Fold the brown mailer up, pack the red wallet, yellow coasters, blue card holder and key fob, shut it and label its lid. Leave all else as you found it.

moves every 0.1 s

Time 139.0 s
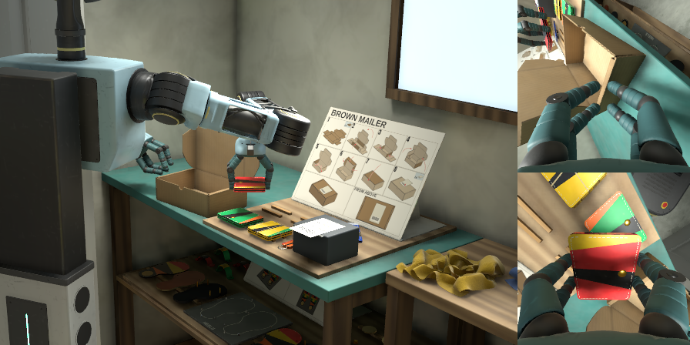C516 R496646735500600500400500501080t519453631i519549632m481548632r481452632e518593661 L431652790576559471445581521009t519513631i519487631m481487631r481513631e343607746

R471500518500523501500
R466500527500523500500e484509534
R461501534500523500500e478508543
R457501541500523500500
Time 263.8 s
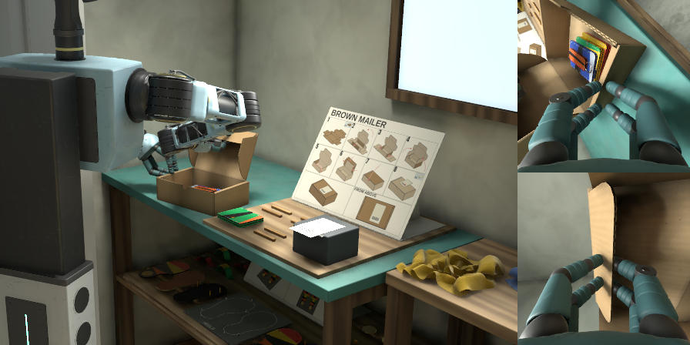C516 R476627791562509578494600493000t518493629i519507630m481508630r481493629e492590700 L435656793569571483431571516004t518511631i519490631m481490631r481510631e347605746

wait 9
Ri500481489
hold
hold
hold
hold
hold
hold
hold
hold
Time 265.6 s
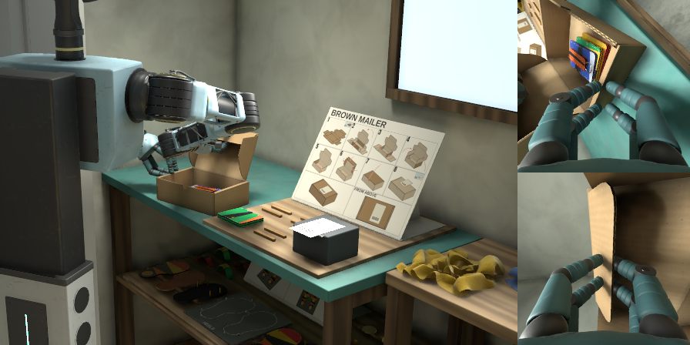C516 R476627791562507578495600495000t518493629i519507630m481508630r481493629e491591700 L435656793569571483431571516004t518511631i519490631m481490631r481510631e347605746

R497501497494500504500e503494500
R495497494490500507500
R492492491486500511500
R490489488483500513500
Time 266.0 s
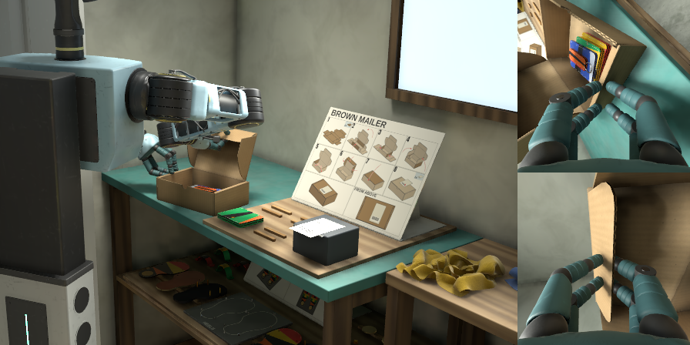C516 R474625789561521577487598484000t518493629i519507630m481508630r481493629e493587699 L435656793569571483431571516004t518511631i519490631m481490631r481510631e347605746

R488486485481500514500t500509496i500480488
R486485482480500515500t500508497i500482490m500485492r500515493
R485486481481500515500t500505498i500486492m500489494r500512495
R485488481482500514500t500503499i500490495m500493497r500508497
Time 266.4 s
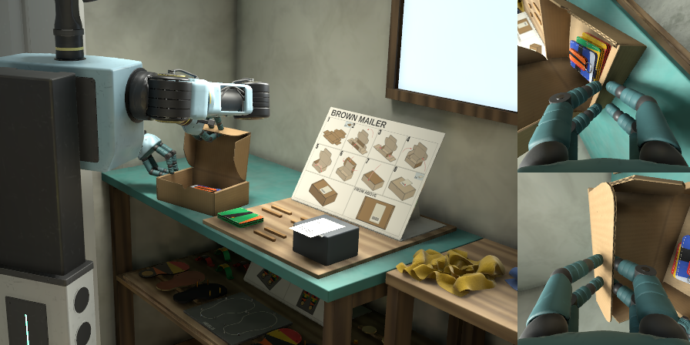C516 R469620783555547570470588464000t518493629i519508631m481508630r481493629e498582697 L435656793569571483431571516004t518511631i519490631m481490631r481510631e347605746

R487491484484500512500t500501500i500496499m500497499r500503499
R489494486486500510500t500499500i500501500m500501500r500499500 Li500521490
R492496490489500508500t500497500i500503500m500503500r500497500
R494497493492500506500t500500499i500499499m500499499r500500499
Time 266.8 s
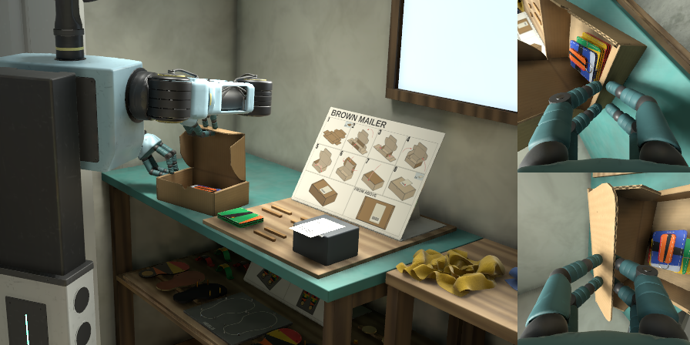C516 R465618778548563561461578451004t518491629i519511631m481511631r481491629e499580697 L435656793569571483431571516004t518511631i519490631m481490631r481510631e347605746

R496498495494500504500t500498500i500501499m500501499r500498500 Li500520491
R496499496495500504500t500494501i500507500m500505500r500494501
R497499497495500504500t500488501i500512499m500511500r500488501
R497499497496500504500t500492501i500508500m500508500r500491501 Lt500499500
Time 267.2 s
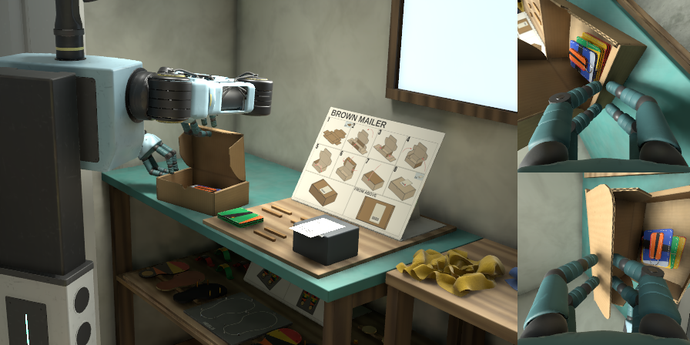C516 R464617776545569557457573446019t518483630i519518631m481517630r481484630e499579697 L435656793569571483431571516004t518511631i519490631m481490631r481510631e347605746

R497499497496500503500t500493501i500507500m500508501r500491501
R497499497497500502500t500496501
Lt501499500
R500500500499500501500 Li500520492
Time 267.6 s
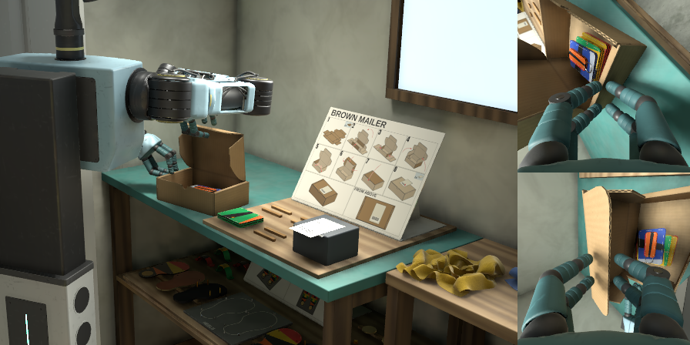C516 R463617775543571555456570444028t518478631i519522631m481522631r481478631e499579697 L435656793569571483431571516004t519510631i519490631m481490631r481510631e347605746

hold
hold
R500501500
R500501500499500500500t500498500i500503500m500502500r500498500
R500501501498500501500
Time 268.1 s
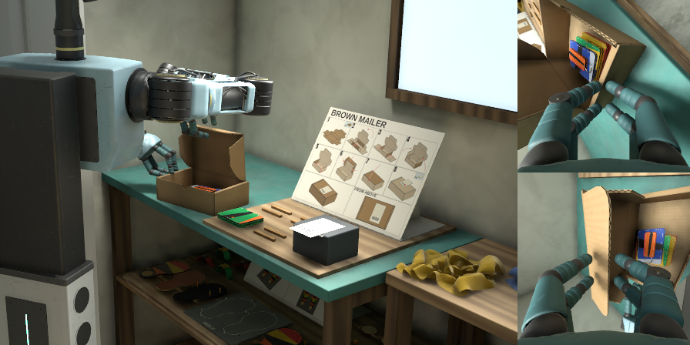C516 R463617775543572554455569443031t518477631i519524631m481523631r481477631e499579697 L435656793569571483431571516004t519510631i519490631m481490631r481510631e347605746

R501501502496500503500t500495500i500505500m500505500r500495500
R502501502493500505500
R502502502492500507500t500495500i500505500m500506500r500494500 Lt499499499
R502502503491500508500m500504500r500496500e498497502
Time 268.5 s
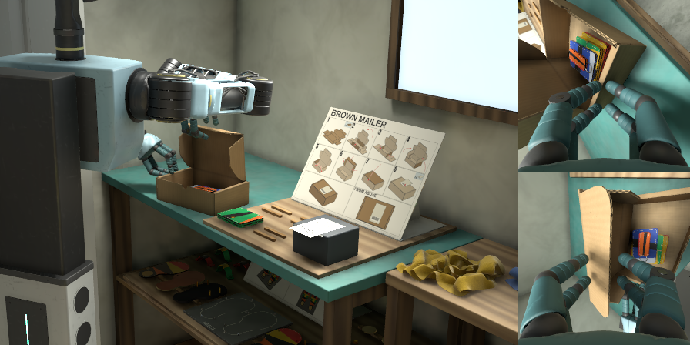C516 R464618775538579548451561438041t518471631i519528631m481529631r481471631e499579697 L435656793569571483431571516004t519510631i519490631m481490631r481510631e347605746

R502502503491500508500t500495500i500505500m500505500r500495500
R503501504490500508500i500504500r500496500
R504502505489500508500t500494500i500506500m500505500r500495500 Lt500500501
R505502507488500509500m500504500r500496500
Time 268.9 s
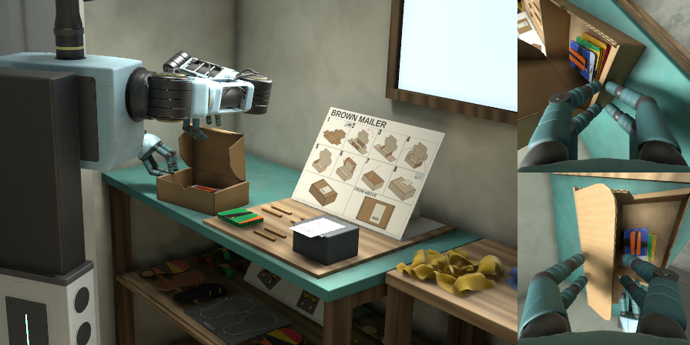C516 R464618776531587539446550432050t518467631i519533631m481533631r481467631e498578698 L435656793569571483431571516003t518510631i519490631m481490631r481510631e347605746

R506503508488500510500t500495500i500506500m500506500r500494500 Lt501501500
R506502508488500510500t500496500
R505503507488500510500t500495500i500506500m500506500r500494500 Li500521491
R503504504489500510500t500496500
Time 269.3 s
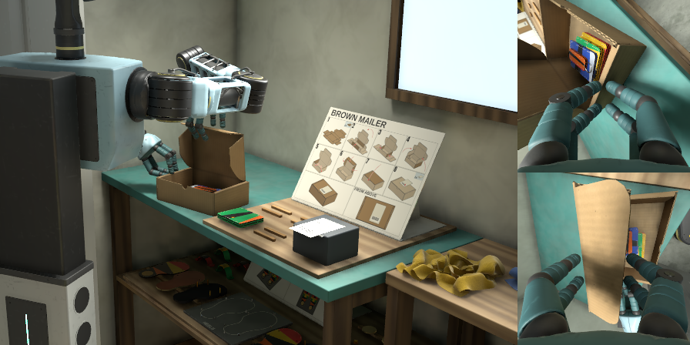C516 R466619779518595523441530425063t518460631i519539631m481539631r481461631e495577700 L435656793569571483431571516004t519510631i519490631m481490631r481510631e347605746

R501506501489500509500t500495500i500506500m500506500r500494500
R499507499489500509500t500496500
R497507497489500509500t500495500i500505500m500506500r500494500
R495505495488500510500i500504500r500496500
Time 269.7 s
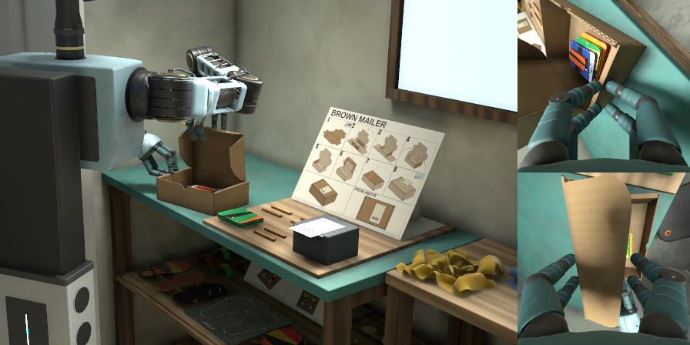C516 R465622778507599510438512422074t518455631i519545631m481545631r481455631e491578703 L435656793569571483431571516004t519511631i519490631m481490631r481510631e347605746

R493502492486500511500t500496500i500505500m500505500r500496500
R492499490484500512500
R490497488483500513500
R488498485483500514500
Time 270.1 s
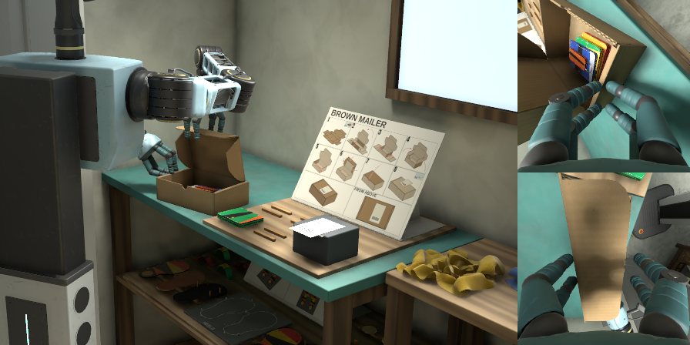C516 R462621774492599490438487422081t518451631i519548631m481548631r481451631e486578706 L435656793569571483431571516004t519511631i519490631m481490631r481510631e347605746

R487500483483500513500i500499500r500501500
R488504485488500510500t500506500i500491500m500493500r500509500
R491506489493500506500t500507500i500489500m500491500r500511500
R494509492t500507500m500491500
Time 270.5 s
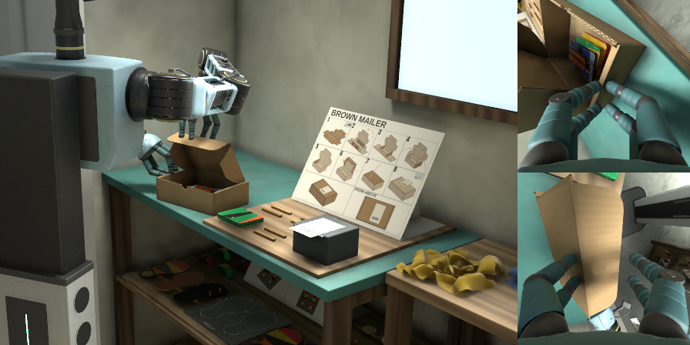C516 R458622769481596477441470425068t518456631i519541631m481543632r481457631e484579707 L435656793569571483431571516004t519511631i519490631m481490631r481510631e347605746

R496510494499500500500t500507500i500491500m500491500r500510500
R497509497501500499500t500508500i500492500m500492500r500510500
R499509498502500498500t500508499i500492499m500492499r500510499
R500509500503500498500t500508499i500492499m500492499r500510499
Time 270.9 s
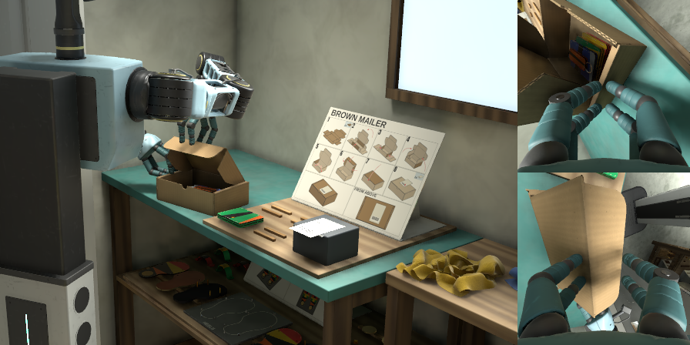C516 R457626767482596479440472425051t518465631i519532631m481533631r481466631e485581706 L435656793569571483431571516004t519511631i519490631m481490631r481510631e347605746

R501508500503500497500t500506500i500493499m500493499r500509499
R500508501504500497500t500502500i500498500m500497500r500504500
R501508501505500496500t500499500i500503500m500502500r500499500
R501510501508500493500t500497501i500506501m500505501r500495501e511503493
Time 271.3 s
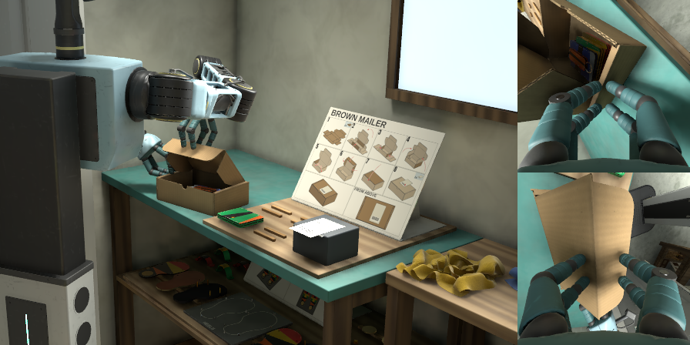C516 R457628768487598484439479423045t518468630i519529630m481530631r481470630e487583704 L435656793569571483431571516004t519511631i519490631m481490631r481510631e347605746

R501511501512500490500t500499501i500504501m500503501r500497501e516501490
R501511502516500488500m500501500r500498501e517504489
R502510503517500487500t500504500i500497500m500497500e515503490
R502510502517500486500t500506499i500491499m500490498r500509499
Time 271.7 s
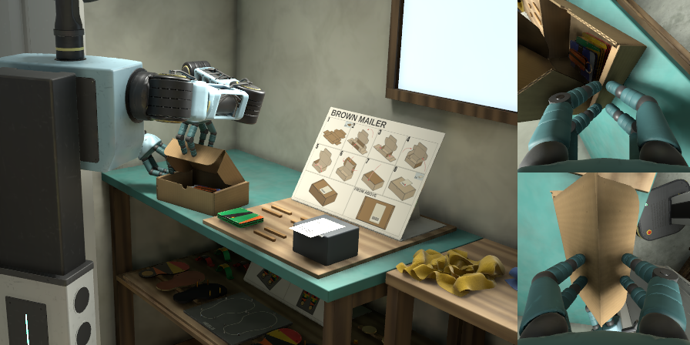C516 R458632769502600503438504422046t518469631i519531631m481532631r481467631e493584701 L435656793569571483431571516004t519511631i519490631m481490631r481510631e346606746

R501509502517500486500i500491499
R499510499517500487500t500505499i500490498m500490498r500511498
R497512497517500487500t500505499
R495515493517500486500i500494499
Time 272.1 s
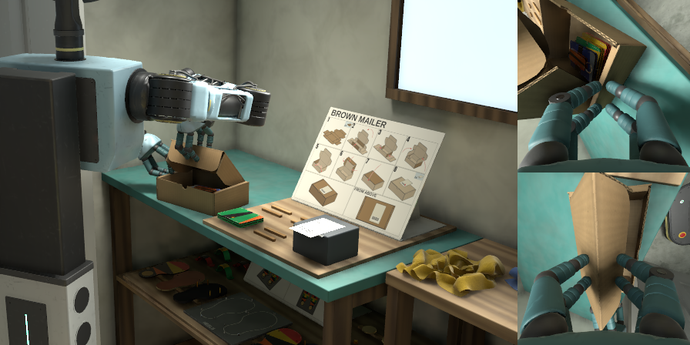C516 R458635769519595524440531426034t518474630i519524630m481524630r481474630e497585698 L435656793569571483431571516004t519511631i519490631m481490631r481510631e347606746

R493518491517500486500m500496500
R491521490517500486500
R491523489517500486500i500497500
R491523490514499489500
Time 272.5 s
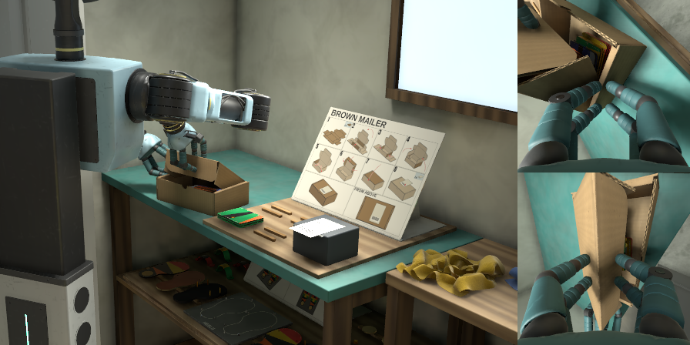C516 R456641766533585541447553434032t518475630i519523630m481523630r481475630e497589696 L435656793569571483431571516004t519511631i519490631m481490631r481510631e347606746

R492522491509499492500
R494519492503500498500
R495515494498500501500
R497510497
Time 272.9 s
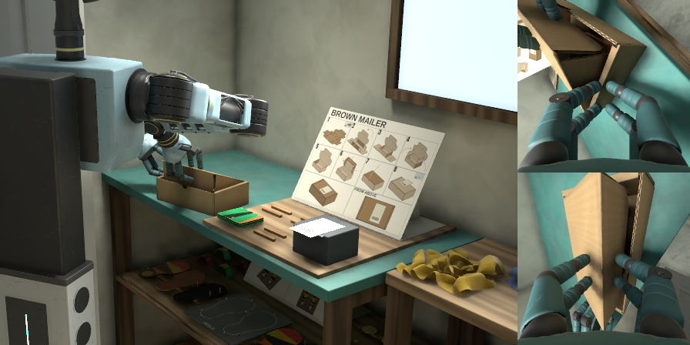C516 R453648763537580547450559437033t518475630i519523630m481523630r481475630e496592696 L435656793569571483431571516004t519511631i519490631m481490631r481510631e347606746

hold
hold
R500501500i500497499 Lt499499501i500521492
hold
Rt500501500i500498499m500498499r500503499
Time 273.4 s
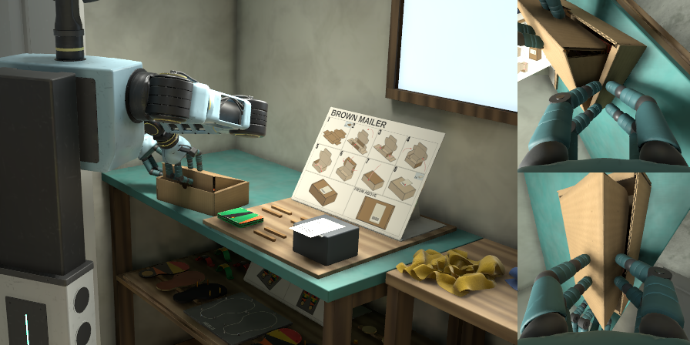C516 R453648762536581546450559436033t518475630i519523630m481523630r481475630e496593696 L435656793569571483431571516004t518510631i519490631m481490631r481510631e346606746

R500501500499500501500i500499500m500499500r500501500 L499509499
R499501499498500502500t500499500i500501500m500501500r500499500 L499506499
R499502498497500503500t500497500i500503500m500503500r500498500 L496495500501497502500i500521491
R498502498496500503500t500499500i500501500m500501500r500499500 L492481499502494503500t500500499
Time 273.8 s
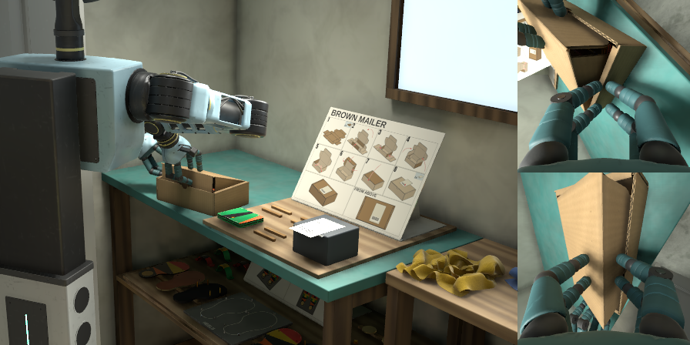C516 R453649762535583544449556435036t518473630i519525630m481525630r481473630e496593695 L435656793568571484430570515002t518510632i519492631m481490631r481510631e345606746

R498502498496500503500t500498500i500502500m500502500r500498500 L487468492503494506500
R497501496496500503500t500494500i500508500m500508500r500494500 L485460482503497509500i500505497
R497501495497500503500t500492500m500509500r500492500 L486466478502500510500i500492502
R497502495497500503500t500492501i500508501r500492501 L490476480501501509500i500489503e487484505
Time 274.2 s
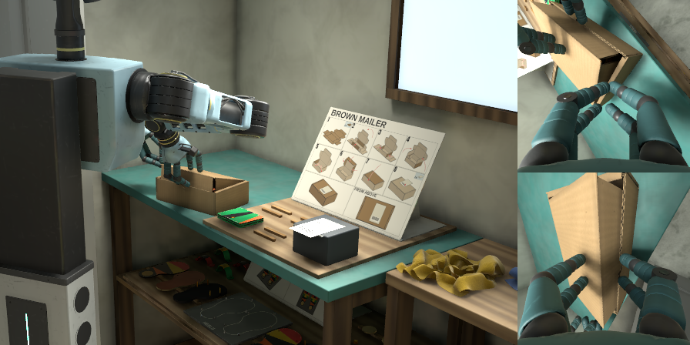C516 R452649761532586540447551433048t518467630i519531630m481531631r481467630e497593695 L430645789562578490423563514000t518513632i519499628m481490631r481510631e335602748

R498503496496500503500t500494501i500507501m500506501r500494501 L494487488
R497505495496500503500t500496501i500507501m500506501r500495501 L497494494500501503500i500494502
R496508494495500504500t500497500i500505500r500496500
R495512493495500504500
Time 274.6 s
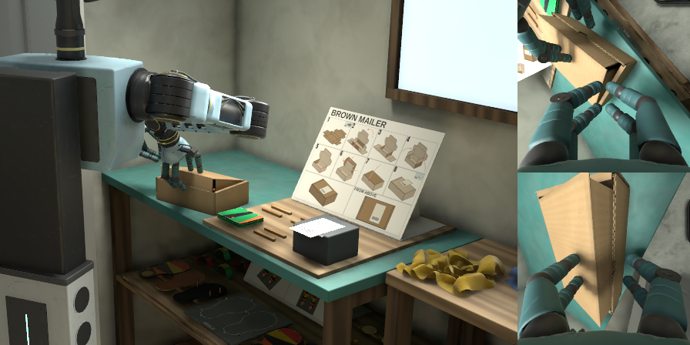C516 R451651760528589536445546430062t518460631i519538631m481538631r481460631e496593695 L428641786558581489420559515003t518510631i519491631m481490631r481510631e333599749

R495514492494500504500
R495515493495500504500
R496513495496500504500i500498500m500499500
R498511496t500505500i500493500m500494499r500507500
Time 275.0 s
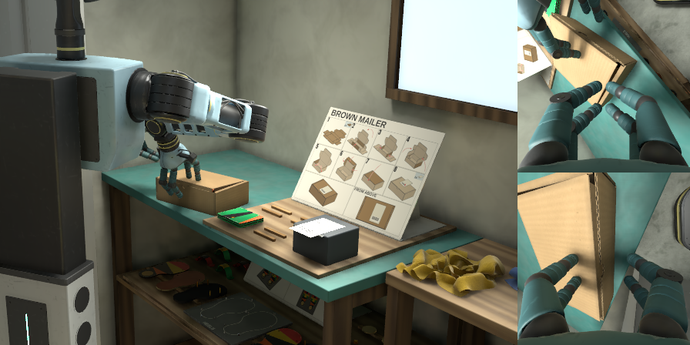C516 R449655758525592531443540428065t518458631i519539631m481539631r481458631e496596694 L428641786558581489420559515004t518510631i519490631m481490631r481510631e333599749

R500509497t500508500i500489500m500489499r500512500
R500507498t500509500i500489499m500489499r500514499
Rt500505499i500496499m500496499r500508499
Rt500502500i500502500m500502500r500505500
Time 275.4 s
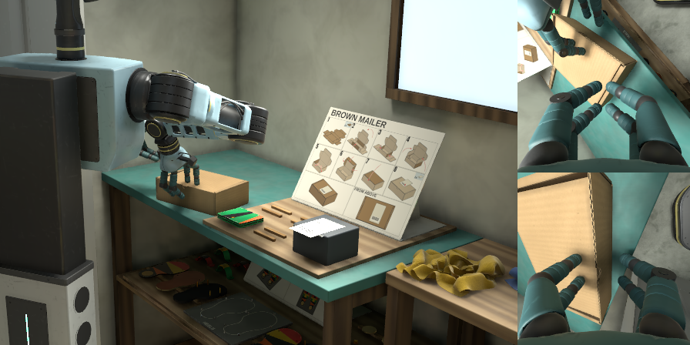C516 R449658757523592530442538428050t518463631i519529631m481529631r481463631e496596694 L428641786558581489421559515004t518510631i519490631m481490631r481510631e333599749

Rt500501500i500506500m500506500r500502500
Ri500506500r500501500
Rt500500501i500505500m500505500r500501500
R500501499i500504500m500504500r500501500
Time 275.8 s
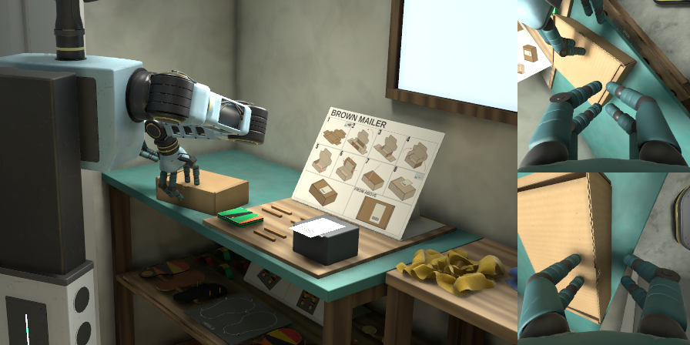C516 R449658757524592531443539428057t518462631i519535631m481534630r481462631e496596694 L428641786558581489421559515004t518510631i519490631m481490631r481510631e333599749

R500490499r500501500
R502476498499499501500m500502501
R510464495499497502500t500500499i500502500r500500501
R519460491500495502500i500499500m500499500r500501500
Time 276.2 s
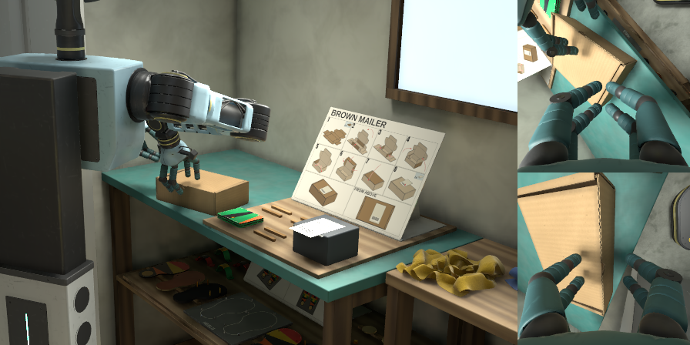C516 R450652757522593530443537427059t518462631i519537631m481537631r481462631e498594693 L428641786558581489421559515004t518510631i519490631m481490631r481510631e333599749

R531469489500492503500t500504500i500493500m500493500r500507500
R540481488500490504500t500505500i500496500m500496500r500504500
R545491488500489504500t500509499i500487498m500488498r500513498
R546496488500489504500t500504500i500497500m500497500r500503500
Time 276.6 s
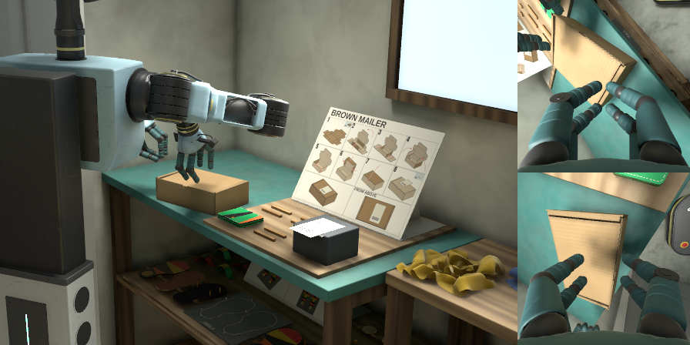C516 R462643753515593532450535421048t518467631i519531630m481532631r481468631e509589683 L428641786558581489421559515004t518510631i519490631m481490631r481510631e333599749

R545498487501489504500t500505500i500493500m500492499r500508499
R544498485502489503500t500510498i500486497m500485497r500514497
R542497482504489501500t500503500i500497500m500497500r500504500
R540498478506489499500t500507499i500491498m500491498r500510498
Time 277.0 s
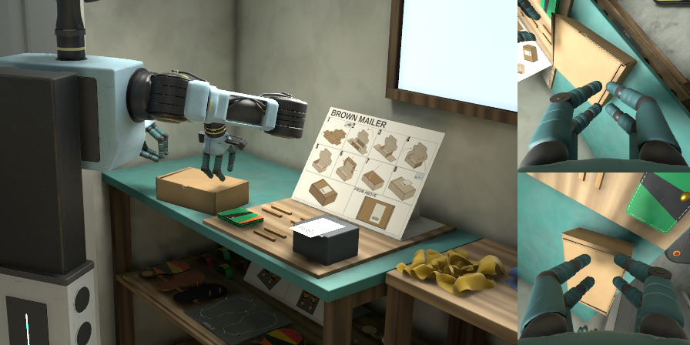C516 R478643748506593536460535415029t519476630i519520629m481520629r481479629e518585666 L428641786558581489421559515004t518510631i519490631m481490631r481510631e333599749

R537499474510488497500t500499501i500505502m500505502r500495502
R534499470512488495500t500502501i500502502m500502502r500498502
R531499467514488493500t500501501i500499501m500498501r500501501
R530498466516489492500t500503501i500498501m500499501r500501501
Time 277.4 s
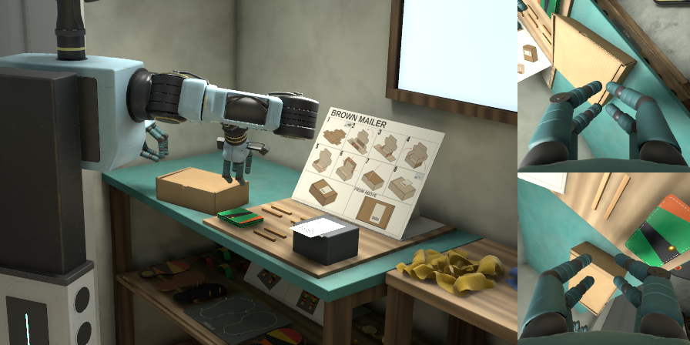C516 R490642739505587549475549416029t518477631i519522631m481522631r481478631e522581645 L429641786558581489420559515004t518510631i519490631m481490631r481510631e333599749

R529499465516489492500t500506498i500491497m500490497r500510497
R528499465516489493500t500503500i500498500m500499500r500501500
R524499469514490493500t500504498i500494498m500493498r500507498
R519499475511492495500t500498501i500503501m500502501r500498501
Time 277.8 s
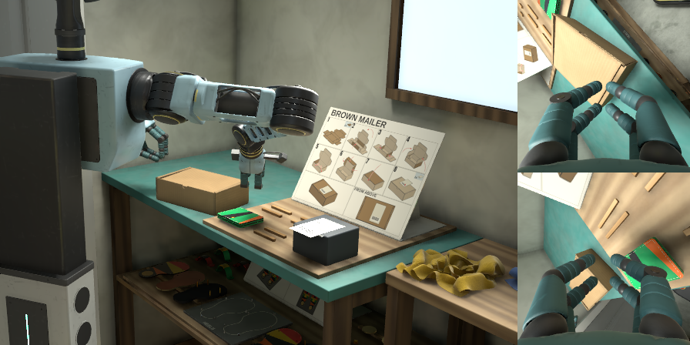C516 R500642729505577564489564424020t518481630i519517630m481517630r481483630e519572623 L429641786558581489420559515004t518510631i519490631m481490631r481510631e333599749

R511499485507495497500t500499501i500502501m500503501
Rt500499501
R500500498501499499500r500498501
R499500499
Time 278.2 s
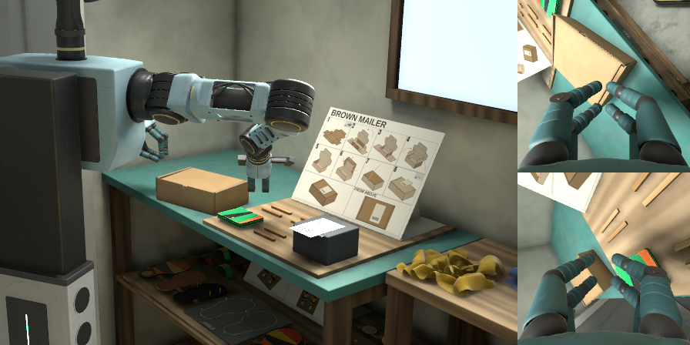C516 R504641724504571570496571429022t518481631i519518631m481519631r481482631e517569618 L429641786558581489420559515004t518510631i519490631m481490631r481510631e333599749

hold
hold
B499500493
B498500480
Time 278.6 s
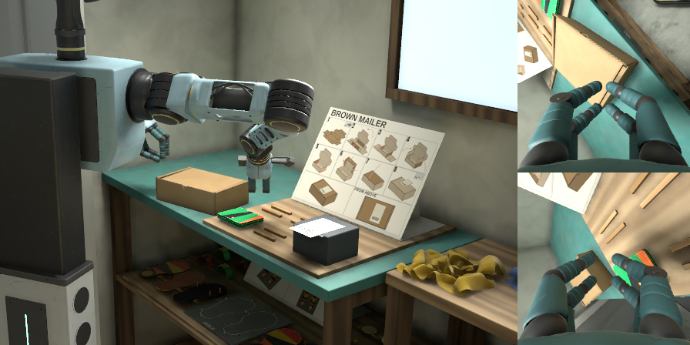C516 R505642722505571570495570429022t518481631i519519631m481519631r481481631e517569617 L430641785558581488421559516004t518510631i519490631m481490631r481510631e334599749

B496500466
B495500454
B494499443
B493499435
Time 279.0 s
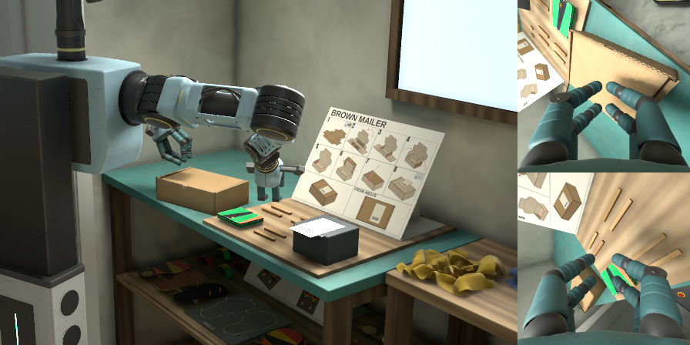C516 R512641706514571569486570430022t518481631i519519631m481519631r481481631e511569599 L447641778556581481423559526004t518510631i519490631m481490631r481510631e347599754

B492500430
B492500427
B492500427
B492500431
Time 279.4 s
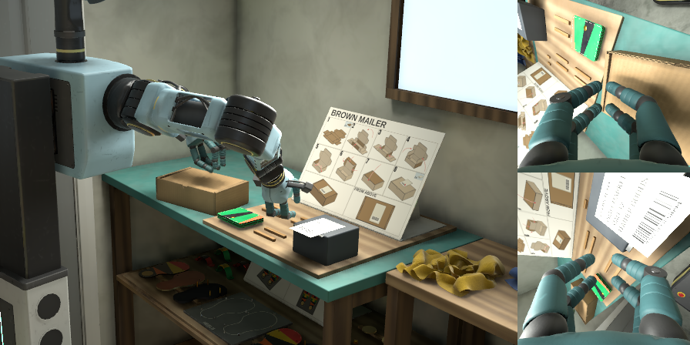C516 R521642671530571564470571436022t518481631i519519631m481519631r481481631e496569571 L475641757549581468432559544004t518510631i519490631m481490631r481510631e370599758

B493500437
B494499446
B496499457
B497500470
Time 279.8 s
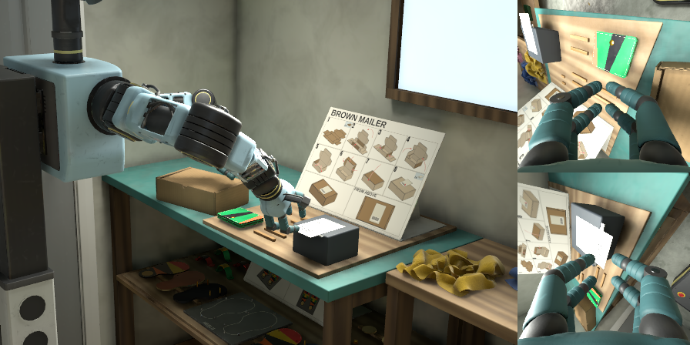C516 R522642649539571559460571441022t518481631i519519631m481519631r481481631e481569552 L490641741544581461439559554004t518510631i519490631m481490631r481510631e387599758

B498500484
hold
hold
hold
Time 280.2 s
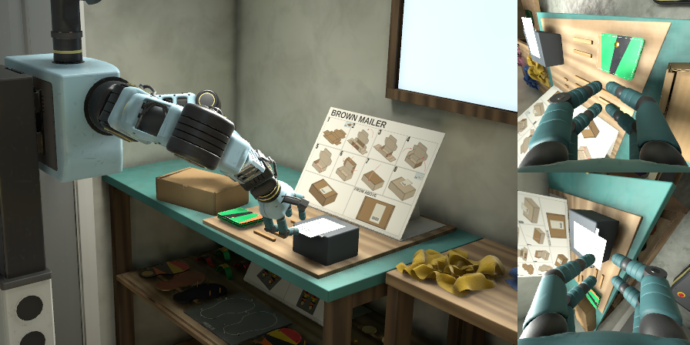C516 R522641647540571558459570442022t518481631i519519631m481519631r481481631e478569550 L491641739543581460440559554004t518510631i519490631m481490631r481510631e390599758

hold
hold
hold
R500504501504500497500
R501508502508501494500
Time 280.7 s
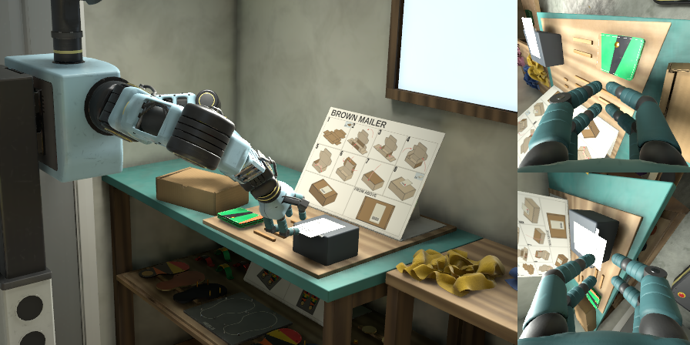C516 R522642647541571558459571442022t518481631i519519631m481519631r481481631e478569550 L491641739543581460440559554004t518510631i519490631m481490631r481510631e390599758

R501514502512501491500
R501517503515501489500
R500519505517501488500
R501519508517500487500r500501500
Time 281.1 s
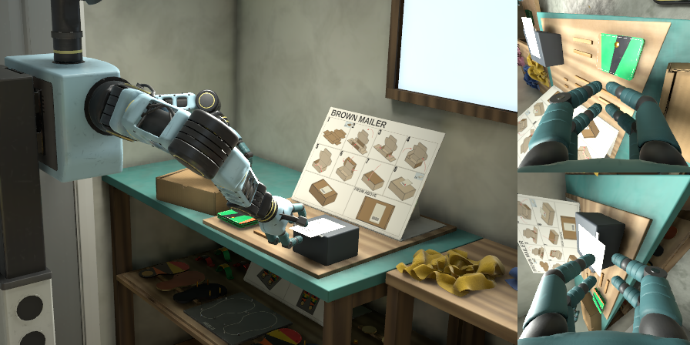C516 R524647648549557566467582454022t518481631i519519631m481519631r481481631e479573551 L491641739543581460440559554004t518510631i519490631m481490631r481510631e390599758

R506516516516499489500t500503499i500495499m500495499r500506498
R511512523514499491500t500502500i500498500m500498500r500502500
R512506523509499494500t500504499i500495498m500494498r500506498
R510502518t500500501i500501501m500500501r500499501
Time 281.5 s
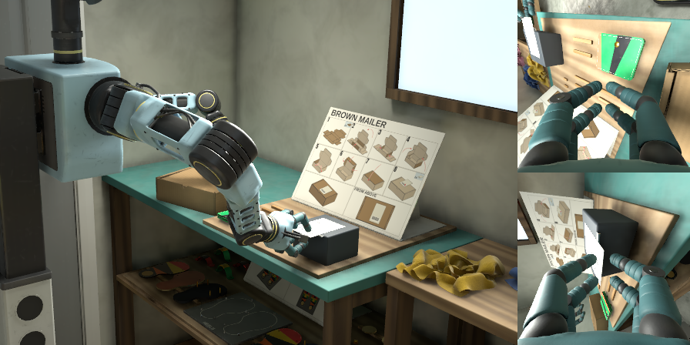C516 R527652655554536576479593471016t518483630i519516630m481516630r481485630e488579559 L491641739543581460440559554004t518510631i519490631m481490631r481510631e390599758

R505499510m500501501
hold
hold
Rt500505500i500495500m500495500r500505500
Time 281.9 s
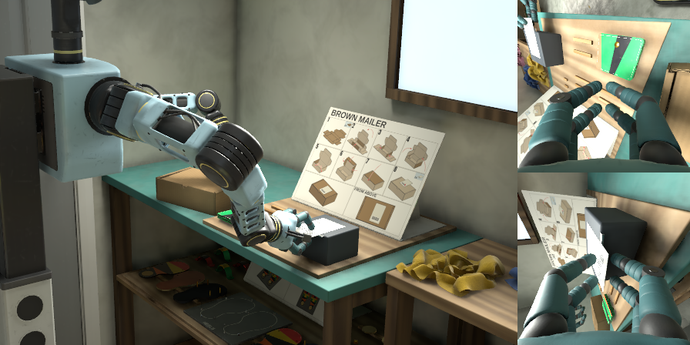C516 R529652657555535576480594472018t518483631i519517631m481517631r481484631e489580560 L491641739543581460440559554004t518510631i519490631m481490631r481510631e390599758

Rt500506500
Rt500506500i500495500m500495500r500505500
Rt500506500i500495500m500495500r500505500
Rt500506500i500495500m500495500r500505500
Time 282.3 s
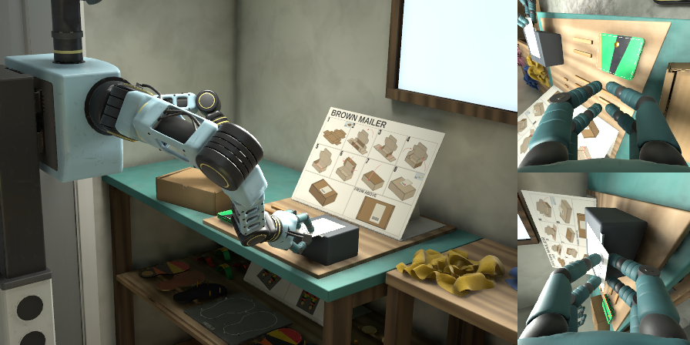C516 R529652657555535576480594472006t518490632i519512631m481511631r481489631e489580561 L491641739543581460440559554004t518510631i519490631m481490631r481510631e390599758

Rt500504500i500495500m500495500r500505500
Rt500500499i500495500m500495500r500501500
Rt500506498i500495498m500495498r500506498
Rt500516492i500481489m500481489r500521488
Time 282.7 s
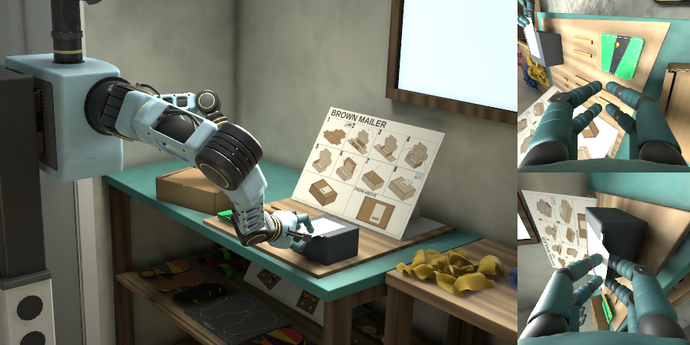C516 R529652657555535576480594472000t518492631i519506631m481506631r481492632e489580560 L491641739543581460440559554004t518510631i519490631m481490631r481510631e390599758

Rt500525486i500470479m500470479r500534477
Rt500527483i500466474m500466474r500536472
Rt500525484i500467474m500467474r500535473
hold
Rr500534474
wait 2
